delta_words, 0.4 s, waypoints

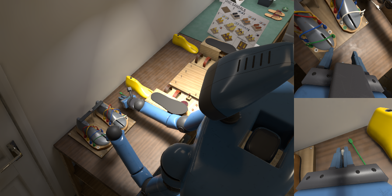R -164 1446 1288, -56 48 68, 77 0 64, 11. L -164 1350 911, -4 88 47, 100 0 9, 60. Base. Camera 2285, 0 75 67, 100 0 0

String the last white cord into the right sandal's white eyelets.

R up 4 tipaway 0 close 11 L right 0 B500500500
